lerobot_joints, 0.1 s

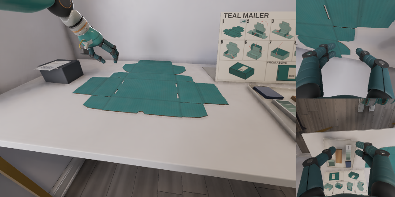R joints 9 108 16 120 111 -92 -54, 323 -394 257, 0 0 -100, 0 100 0, 50, tips 0 -34 146, 12 33 147, -12 33 147. L joints 74 52 -60 61 82 -50 -72, 707 260 87, 51 -26 -82, 13 97 -22, 50, tips 0 35 146, 12 -33 147, -12 -33 147. Torso joints 472. Base. Head 8 34. Camera 195 12 241, 82 11 -56, 13 -99 0
{"right_j1.pos": 9.1, "right_j2.pos": 107.6, "right_j3.pos": 15.7, "right_j4.pos": 120.2, "right_j5.pos": 111.4, "right_j6.pos": -92.1, "right_j7.pos": -53.8, "right_grip.pos": 39, "right_thumb_x.pos": 0.0, "right_thumb_y.pos": -34.0, "right_thumb_z.pos": 145.6, "right_index_x.pos": 11.5, "right_index_y.pos": 32.9, "right_index_z.pos": 146.5, "right_middle_x.pos": -11.5, "right_middle_y.pos": 32.9, "right_middle_z.pos": 146.5, "left_j1.pos": 74.0, "left_j2.pos": 51.5, "left_j3.pos": -59.6, "left_j4.pos": 61.0, "left_j5.pos": 82.3, "left_j6.pos": -49.9, "left_j7.pos": -71.9, "left_grip.pos": 40, "left_thumb_x.pos": 0.0, "left_thumb_y.pos": 34.7, "left_thumb_z.pos": 145.7, "left_index_x.pos": 11.5, "left_index_y.pos": -32.7, "left_index_z.pos": 146.9, "left_middle_x.pos": -11.5, "left_middle_y.pos": -32.7, "left_middle_z.pos": 146.9, "t1.pos": 471.6, "forward.pos": 0.0, "left.pos": 0.0, "turn_left.pos": 0.0, "pan.pos": 7.6, "tilt.pos": 34.3}

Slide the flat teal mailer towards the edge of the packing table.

{"right_j1.pos": 10.7, "right_j2.pos": 106.7, "right_j3.pos": 14.2, "right_j4.pos": 119.7, "right_j5.pos": 110.9, "right_j6.pos": -91.8, "right_j7.pos": -53.6, "right_grip.pos": 40, "right_thumb_x.pos": 0.0, "right_thumb_y.pos": -34.3, "right_thumb_z.pos": 145.7, "right_index_x.pos": 11.5, "right_index_y.pos": 32.6, "right_index_z.pos": 146.7, "right_middle_x.pos": -11.5, "right_middle_y.pos": 32.6, "right_middle_z.pos": 146.7, "left_j1.pos": 74.1, "left_j2.pos": 51.4, "left_j3.pos": -59.6, "left_j4.pos": 60.9, "left_j5.pos": 82.2, "left_j6.pos": -49.9, "left_j7.pos": -71.9, "left_grip.pos": 40, "left_thumb_x.pos": 0.0, "left_thumb_y.pos": 34.4, "left_thumb_z.pos": 145.7, "left_index_x.pos": 11.5, "left_index_y.pos": -33.1, "left_index_z.pos": 147.0, "left_middle_x.pos": -11.5, "left_middle_y.pos": -33.1, "left_middle_z.pos": 147.0, "t1.pos": 471.6, "forward.pos": 0.0, "left.pos": 0.1, "turn_left.pos": 0.0, "pan.pos": 7.6, "tilt.pos": 34.3}
